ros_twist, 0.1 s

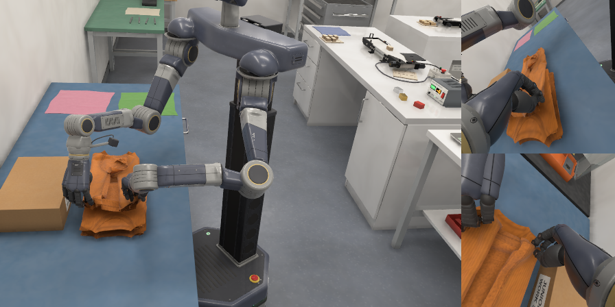R 588 35 893, -10 -15 -98, 56 81 -18, 0, tips 16 49 121, 30 55 125, 4 57 126, -13 50 122, -28 53 110. L 443 120 892, -5 -17 -98, 26 95 -18, 0, tips 13 -57 117, 21 -44 121, 4 -61 127, -13 -50 122, -27 -52 109. Base. Camera 929 1091 1727, -56 -64 -52, -78 62 7

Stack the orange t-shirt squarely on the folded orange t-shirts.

right_twist: {linear: {x: 0.016, y: 0.032, z: -0.077}, angular: {x: 0.00, y: 0.00, z: 0.00}}
right_gripper: {position: 0.000}
right_thumb: {thumb_x: 0.000, thumb_y: 0.000, thumb_z: 0.000}
right_index: {index_x: 0.000, index_y: 0.000, index_z: 0.000}
right_middle: {middle_x: 0.000, middle_y: 0.000, middle_z: 0.000}
right_ring: {ring_x: 0.000, ring_y: 0.000, ring_z: 0.000}
right_little: {little_x: 0.000, little_y: 0.000, little_z: 0.000}
left_twist: {linear: {x: 0.030, y: 0.031, z: -0.077}, angular: {x: 0.00, y: 0.00, z: 0.00}}
left_gripper: {position: 0.000}
left_thumb: {thumb_x: 0.000, thumb_y: 0.000, thumb_z: 0.000}
left_index: {index_x: 0.000, index_y: 0.000, index_z: 0.000}
left_middle: {middle_x: 0.000, middle_y: 0.000, middle_z: 0.000}
left_ring: {ring_x: 0.000, ring_y: 0.000, ring_z: 0.000}
left_little: {little_x: 0.000, little_y: 0.000, little_z: 0.000}
cmd_vel: {linear: {x: 0.000, y: 0.000}, angular: {z: 0.00}}
